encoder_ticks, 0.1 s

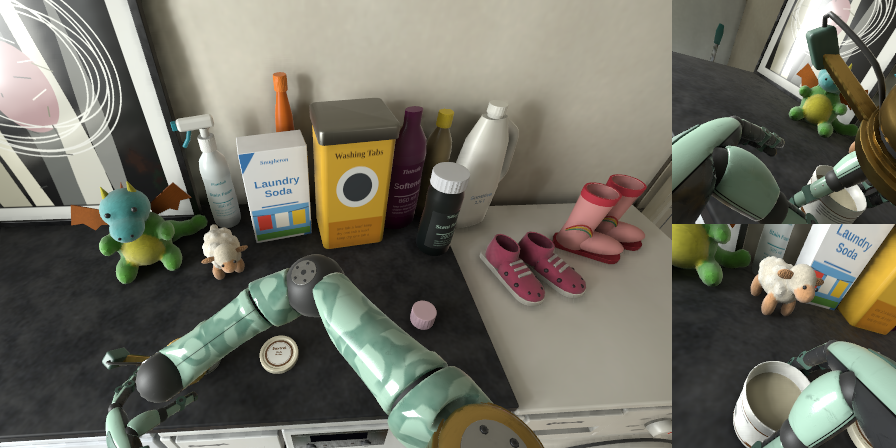R joints 89 18 67 88 53 88 -25, 489 -130 31, 32 12 -94, 34 -94 0, 81, tips 13 -11 103, 18 88 105, 3 90 105. L joints 93 5 36 99 -19 63 40, 462 -58 60, 32 -88 -34, -94 -34 0, 81, tips 13 10 103, 18 -89 104, 3 -90 105. Torso joints 725. Camera 114 -64 600, 49 -56 -67, -75 -67 0
3064,2254,2809,3044,2657,3047,1764,81,13,-11,103,18,88,105,3,90,105,3102,2109,2457,3177,1835,2764,2503,81,13,10,103,18,-89,104,3,-90,105,725

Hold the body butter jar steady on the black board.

3064,2254,2809,3044,2657,3048,1764,81,13,-11,103,18,89,104,3,90,105,3102,2109,2457,3177,1835,2764,2503,81,13,10,103,18,-89,104,3,-89,105,725
